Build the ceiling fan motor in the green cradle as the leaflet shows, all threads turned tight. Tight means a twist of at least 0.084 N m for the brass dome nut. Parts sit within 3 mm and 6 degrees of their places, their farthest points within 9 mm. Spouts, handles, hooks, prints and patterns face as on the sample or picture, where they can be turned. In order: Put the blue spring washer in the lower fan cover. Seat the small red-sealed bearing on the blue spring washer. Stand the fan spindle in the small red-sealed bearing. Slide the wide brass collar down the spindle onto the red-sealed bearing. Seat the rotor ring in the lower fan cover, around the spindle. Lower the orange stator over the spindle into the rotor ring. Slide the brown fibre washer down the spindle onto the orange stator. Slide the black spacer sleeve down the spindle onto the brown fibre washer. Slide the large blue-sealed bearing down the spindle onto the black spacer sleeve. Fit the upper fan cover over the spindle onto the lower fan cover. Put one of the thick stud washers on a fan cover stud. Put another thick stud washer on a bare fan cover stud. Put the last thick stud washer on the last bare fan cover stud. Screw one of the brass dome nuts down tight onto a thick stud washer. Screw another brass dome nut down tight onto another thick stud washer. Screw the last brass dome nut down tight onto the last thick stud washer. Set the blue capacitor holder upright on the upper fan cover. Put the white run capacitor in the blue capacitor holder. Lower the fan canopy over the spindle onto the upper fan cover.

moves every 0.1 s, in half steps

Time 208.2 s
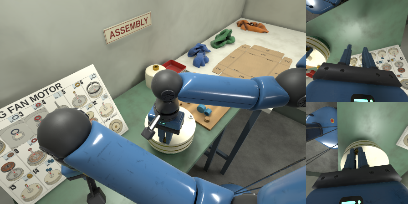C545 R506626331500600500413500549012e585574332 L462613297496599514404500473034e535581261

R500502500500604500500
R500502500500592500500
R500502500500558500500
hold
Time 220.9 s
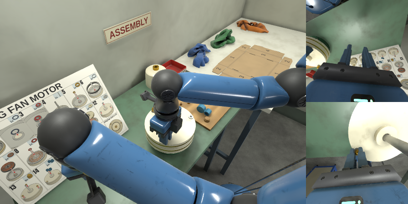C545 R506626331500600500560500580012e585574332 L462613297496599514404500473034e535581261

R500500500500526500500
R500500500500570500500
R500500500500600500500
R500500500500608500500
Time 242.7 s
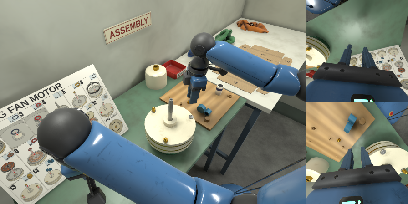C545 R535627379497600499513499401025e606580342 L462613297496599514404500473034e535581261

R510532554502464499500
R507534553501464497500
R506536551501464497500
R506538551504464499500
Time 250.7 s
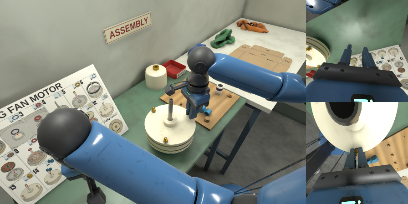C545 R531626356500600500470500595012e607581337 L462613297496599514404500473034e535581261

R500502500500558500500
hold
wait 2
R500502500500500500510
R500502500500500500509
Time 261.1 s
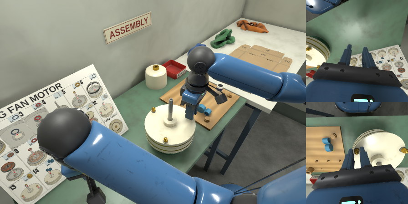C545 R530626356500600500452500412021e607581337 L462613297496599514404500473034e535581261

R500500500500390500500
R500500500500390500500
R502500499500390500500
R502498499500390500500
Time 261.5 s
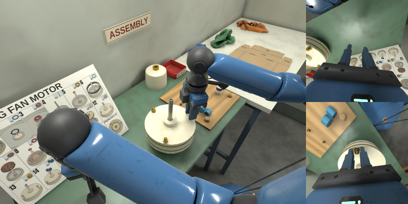C545 R530626356500600500523500403021e607581337 L462613297496599514404500473034e535581261

R500498500500392500500
R500500500500392500500
R500500500500390500500
R500500500500390500500
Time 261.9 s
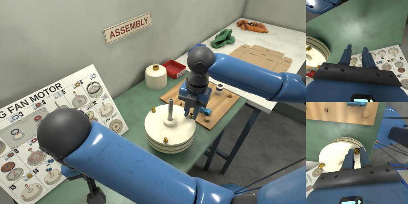C545 R531626356500600500592500461021e607581337 L462613297496599514404500473034e535581261

R500500500500390500500
R500500500500390500500
R500498500500400500500
R500498500500420500500
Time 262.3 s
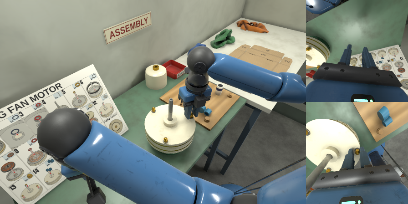C545 R530626356500600500592500540021e607581337 L462613297496599514404500473034e535581261

R500500500500446500500
R500500500500474500500
hold
hold
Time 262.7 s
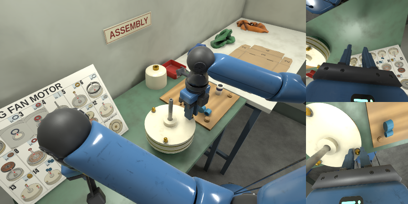C545 R530626356500600500579500562021e607581337 L462613297496599514404500473034e535581261

R502500499500502500479
hold
hold
hold
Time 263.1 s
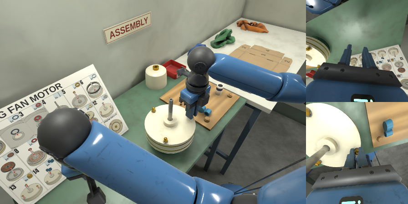C545 R531626356500600500579500561012e607581337 L462613297496599514404500473034e535581261

hold
hold
R498498501500516500500
R498498501500560500500
R498498501500596500500
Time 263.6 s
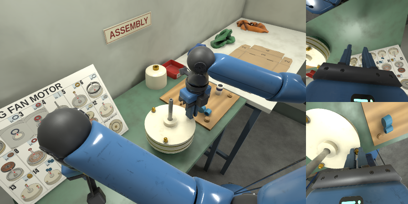C545 R531626356500600500590500544012e607581337 L462613297496599514404500473034e535581261

R498498501500608500500
R498498501500610500500
R498498501501610502500
R498498501501610502500
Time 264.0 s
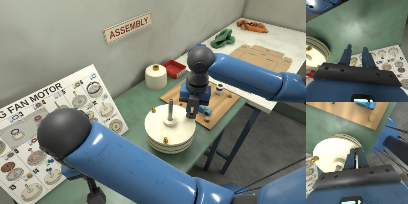C545 R531626356500600500593500464012e607581337 L462613297496599514404500473034e535581261

R497498499500610500500
R497498499500610500500
R498498501500610500500
R498498501500610500500
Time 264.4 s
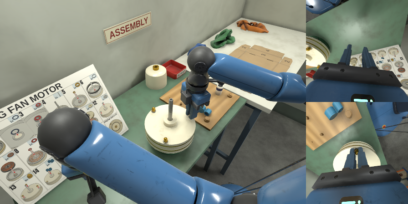C545 R531626356500600500545500411012e607581337 L462613297496599514404500473034e535581261

R498498501500610500500
R498498501500610500500
R498498501500610500500
R497498499500610500500
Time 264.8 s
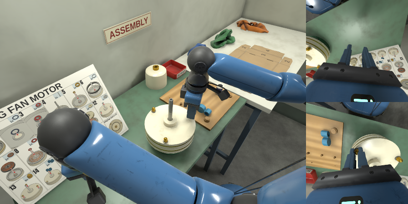C545 R531626356500600500454500411012e607581337 L462613297496599514404500473034e535581261

R497498499500610500500
R498498501500610500500
R498498501500610500500
R498498501500610500500
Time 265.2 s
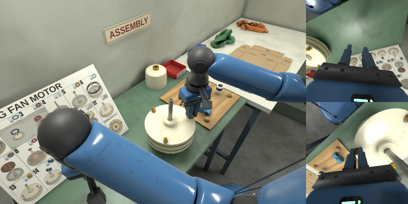C545 R531626356500600499406500465012e607581337 L462613297496599514404500473034e535581261

R498498501502608499500
R498498501502608499500
R497498499501610502500
R497498499501610502500
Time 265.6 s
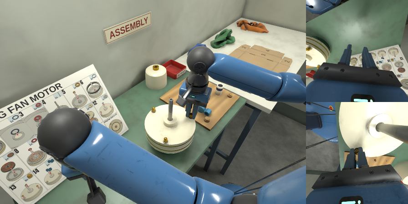C545 R531626356500600500416501555012e607581337 L462613297496599514404500473034e535581261

R498498501500610500500
R498498501500602500500
R498498501500580500500
R498498501503554501500
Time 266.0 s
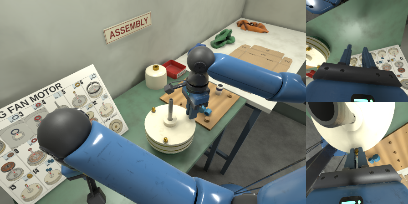C545 R531626356500600499475501597012e607581337 L462613297496599514404500473034e535581261

R498498501503526501500
hold
R497498499500500500500
hold
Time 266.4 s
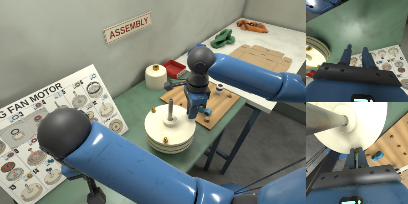C545 R531626356500600500487500599012e607581337 L462613297496599514404500473034e535581261

R497498499500498500510
R498498501500498500509
hold
hold
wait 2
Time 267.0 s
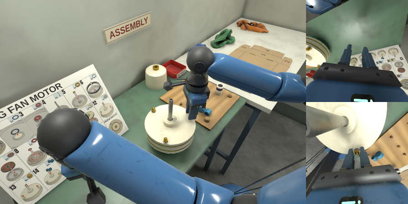C545 R530626356500600500486500599021e607581337 L462613297496599514404500473034e534581261

R502500499500482500500
R502500499500440500500
R502498499500404500500
R500498500500392500500
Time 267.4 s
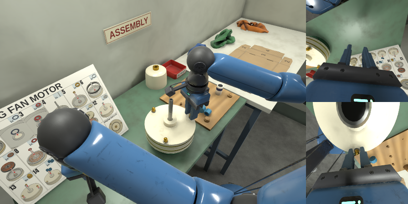C545 R531626356500600500448500585021e607581337 L462613297496599514404500473034e534581261

R500500500500392500500
R500500500498390501500
R500500500498390501500
R500500500500390500500
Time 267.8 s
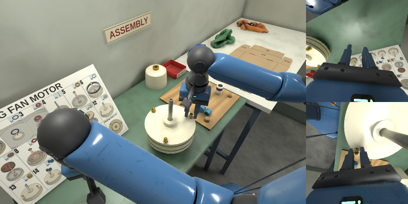C545 R530626356500600500402500518021e607581337 L462613297496599514404500473034e535581261

R500500500500390500500
R500498500500392500500
R500498500500390500500
R502500499500390500500
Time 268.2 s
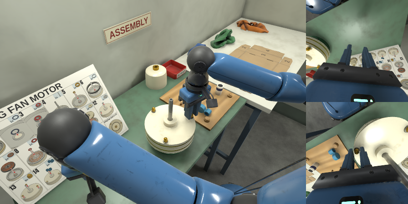C545 R530626356500600500420500439021e607581337 L462613297496599514404500473034e535581261

R502500499500390500500
R500500500500390500500
R500500500500390500500
R500500500500392500500
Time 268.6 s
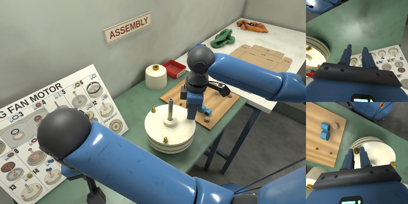C545 R531626356500600500492500400021e607581337 L462613297496599514404500473034e535581261

R500500500500392500500
R500498500500390500500
R500498500500390500500
R500500500500390500500
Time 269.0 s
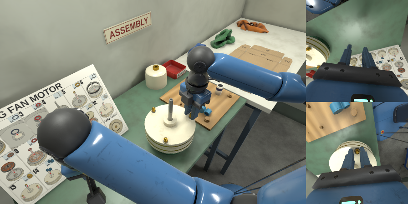C545 R531626356500600500568500427021e607581337 L462613297496599514404500473034e535581261

R499500498500390500500
R499500498500390500500
R500500500500390500500
R500500500500390500500
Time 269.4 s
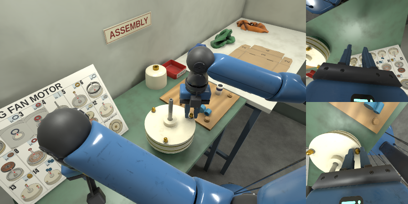C545 R530626356501600500600499492021e607581337 L462613297496599514404500473034e535581261

R502498499500398500500
R502498499500420500500
R500500500498448501500
R500500500498476501500
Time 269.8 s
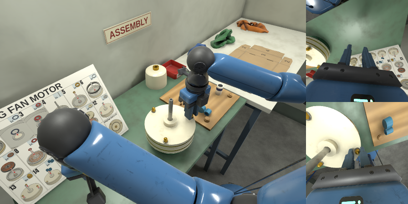C545 R531626356500600500581500559021e607581337 L462613297496599514404500473034e535581261

R500500500500494500500
hold
R500500500500500500479
hold
hold
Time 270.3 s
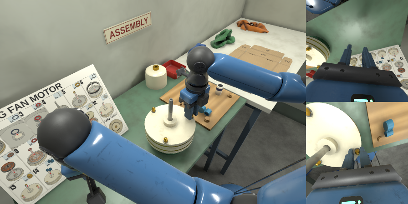C545 R530626356500600500579500562021e607581337 L462613297496599514404500473034e535581261

hold
hold
hold
R499498498501518502500
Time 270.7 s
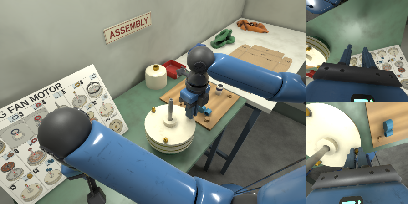C545 R531626356501600500579500561012e607581337 L462613297496599514404500473034e535581261

R499498498501560502500
R499498498500594500500
R499498498500608500500
R499498498500612500500
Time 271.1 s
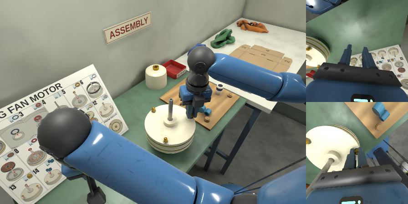C545 R531626356500600500600500505012e607581337 L462613297496599514404500473034e534581261

R497498499500610500500
R497498499500610500500
R497498499500612500500
R497498499500612500500
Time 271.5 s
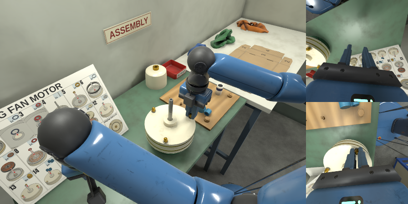C545 R531626356500600500570500429012e607581337 L462613297496599514404500473034e535581261

R497498499500610500500
R497498499500610500500
R497498499500610500500
R497498499500610500500
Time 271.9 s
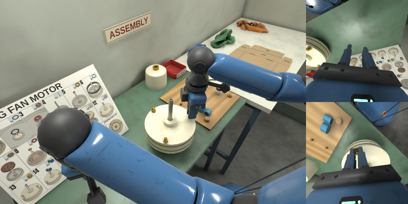C545 R531626356501600500495500400012e607581337 L462613297496599514404500473034e535581261

R497498499501612502500
R497498499501612502500
R498498501500610500500
R498498501500610500500
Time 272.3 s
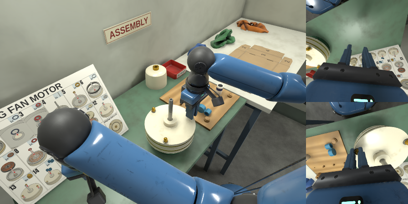C545 R531626356500600500422500438012e607581337 L462613297496599514404500473034e535581261

R498498501500610500500
R498498501500610500500
R498498501500610500500
R498498501502610499500
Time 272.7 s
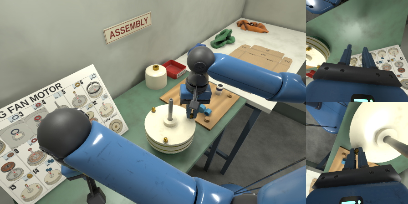C545 R531626356500600499401501516012e607581337 L462613297496599514404500473034e534581261

R498498501502610499500
R498498501501610502500
R498498501501610502500
R498498501500600500500
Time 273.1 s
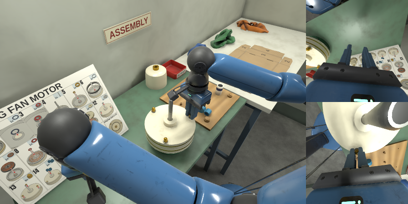C545 R531626356500600499446501584012e607581337 L462613297496599514404500473034e535581261

R500496500500580500500
R500496500502554499500
R500496500502526499500
hold
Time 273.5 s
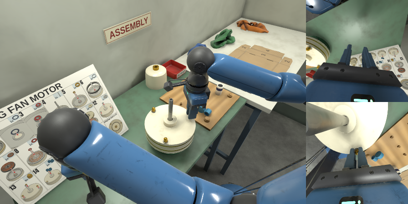C545 R531626356501600500486500599012e607581337 L462613297496599514404500473034e535581261

hold
R500496500500500500510
R500496500500500500509
hold
hold
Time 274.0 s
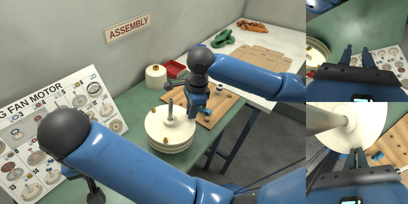C545 R531626356500600500487500599019e607581337 L462613297496599514404500473034e535581261

hold
hold
R500502500500496500500
R500502500500462500500
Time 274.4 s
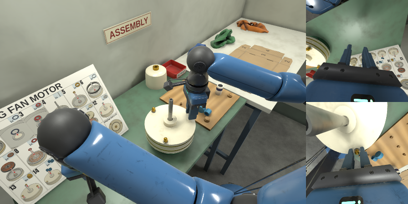C545 R530626356500600500482500598021e607581337 L462613297496599514404500473034e535581261

R500500500500418500500
R502500499500396500500
R502500499500392500500
R500500500500390500500
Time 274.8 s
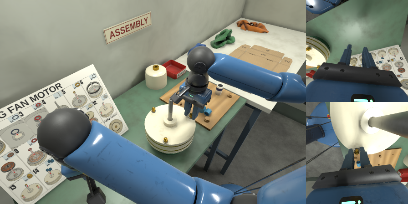C545 R531626356500600500418500557021e607581337 L462613297496599514404500473034e535581261

R500498500498390501500
R500498500498390501500
R500500500500390500500
R500500500500390500500
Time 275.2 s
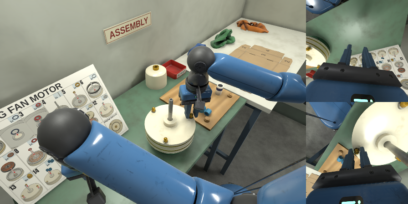C545 R531626356500600500403500477021e607581337 L462613297496599514404500473034e535581261

R500500500500390500500
R500500500500390500500
R502500499500390500500
R500498500500392500500
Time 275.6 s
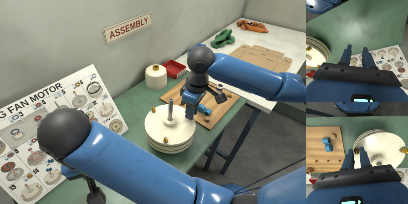C545 R531626356500600500452500412021e607581337 L462613297496599514404500473034e535581261

R500498500500392500500
R500500500500390500500
R500500500500390500500
R500500500500390500500
